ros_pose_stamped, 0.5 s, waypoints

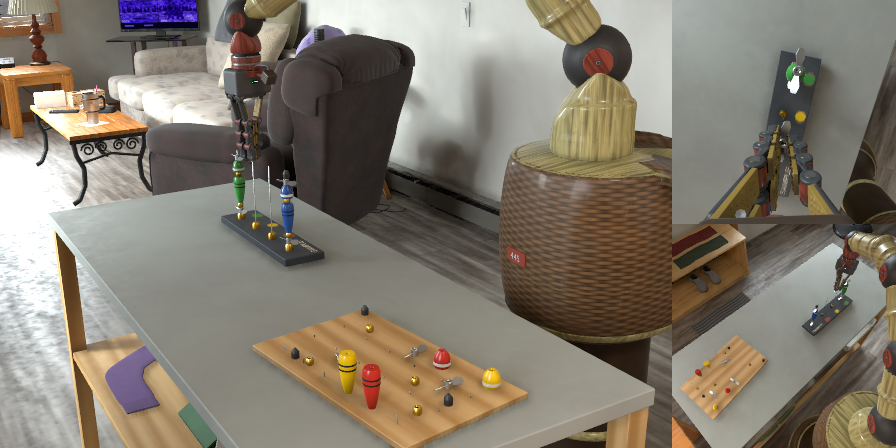R 603 -425 199, -1 0 -100, -94 -33 0, 9. Base. Camera 1149 1339 628, -37 -88 -31, -92 39 -3
pose: {position: {x: 0.6026, y: -0.4247, z: 0.1990}, orientation: {x: 0.817, y: -0.577, z: -0.003, w: 0.000}}
gripper: {position: 0.0085}
base: {forward: 0.0000, left: 0.0000, turn_left: 0.000}

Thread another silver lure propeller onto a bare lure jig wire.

pose: {position: {x: 0.6024, y: -0.4247, z: 0.1606}, orientation: {x: 0.814, y: -0.581, z: -0.004, w: -0.001}}
gripper: {position: 0.0000}
base: {forward: 0.0003, left: 0.0001, turn_left: 0.000}
